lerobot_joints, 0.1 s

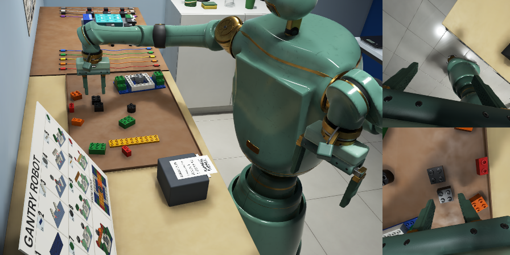R joints 53 66 -30 88 118 -128 -13, 490 -496 874, 0 2 -100, 93 -36 -1, 48. L joints 154 79 -115 127 163 -134 103, 360 356 1058, 0 0 -100, 9 -100 0, 110. Torso joints 241. Base. Camera 943 635 1563, -52 -64 -57, -81 58 9
{"right_j1.pos": 53.2, "right_j2.pos": 66.0, "right_j3.pos": -29.7, "right_j4.pos": 87.6, "right_j5.pos": 118.4, "right_j6.pos": -128.4, "right_j7.pos": -12.9, "right_grip.pos": 43, "left_j1.pos": 154.4, "left_j2.pos": 79.1, "left_j3.pos": -115.1, "left_j4.pos": 126.6, "left_j5.pos": 162.7, "left_j6.pos": -133.6, "left_j7.pos": 103.3, "left_grip.pos": 100, "t1.pos": 240.9, "forward.pos": 0.0, "left.pos": 0.0, "turn_left.pos": 0.0}

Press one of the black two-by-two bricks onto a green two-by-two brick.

{"right_j1.pos": 53.1, "right_j2.pos": 66.1, "right_j3.pos": -29.6, "right_j4.pos": 88.0, "right_j5.pos": 117.9, "right_j6.pos": -128.0, "right_j7.pos": -13.0, "right_grip.pos": 43, "left_j1.pos": 154.3, "left_j2.pos": 79.1, "left_j3.pos": -115.1, "left_j4.pos": 126.6, "left_j5.pos": 162.7, "left_j6.pos": -133.6, "left_j7.pos": 103.2, "left_grip.pos": 100, "t1.pos": 241.0, "forward.pos": 0.0, "left.pos": 0.0, "turn_left.pos": 0.0}
